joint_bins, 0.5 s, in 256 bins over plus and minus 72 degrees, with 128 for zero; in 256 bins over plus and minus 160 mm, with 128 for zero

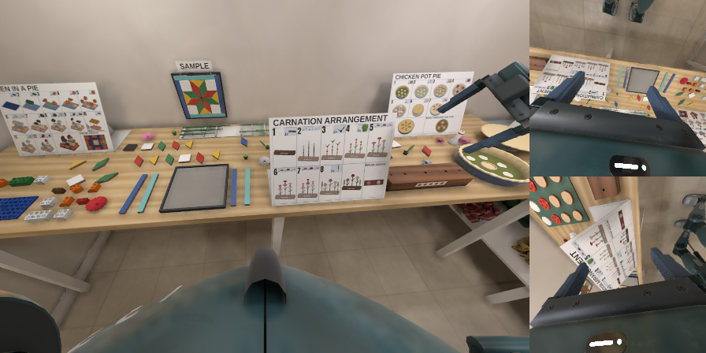R joints 84 74 -59 80 -77 95 92, 485 -453 318, 28 35 -89, -95 -6 -32, 110. L joints 158 3 -120 67 -21 104 -127, 353 2 549, 0 0 -100, 0 100 0, 110. Torso joints 459. Base. Head 0 46. Camera 110 0 538, 70 0 -72, 0 -100 0

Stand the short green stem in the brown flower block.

146 117 109 124 122 126 178 255 128 128 128 127 128 129 128 255 126 128 128 128 128 128
